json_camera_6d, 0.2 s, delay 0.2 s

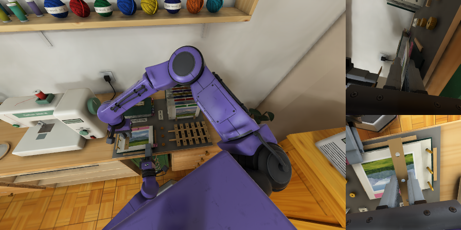R -244 110 618, 0 59 81, -99 11 -8, 20. L -135 178 647, -14 -80 58, 8 58 81, 14. Base. Head -31 54. Camera 1424, 0 -59 -81
{"right": {"position": [-0.244, 0.110, 0.618], "rotation": [0.131, 0.798, -0.588, -0.991, 0.107, -0.076], "gripper": 0.020}, "left": {"position": [-0.135, 0.178, 0.647], "rotation": [0.987, -0.160, 0.010, 0.085, 0.575, 0.814], "gripper": 0.014}, "base": [0.000, 0.000, 0.000], "head": [-0.546, 0.939]}

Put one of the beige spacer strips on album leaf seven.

{"right": {"position": [-0.244, 0.110, 0.618], "rotation": [0.131, 0.799, -0.587, -0.991, 0.106, -0.076], "gripper": 0.012}, "left": {"position": [-0.083, 0.196, 0.631], "rotation": [0.987, -0.159, 0.009, 0.085, 0.575, 0.814], "gripper": 0.014}, "base": [0.000, 0.000, 0.001], "head": [-0.545, 0.939]}
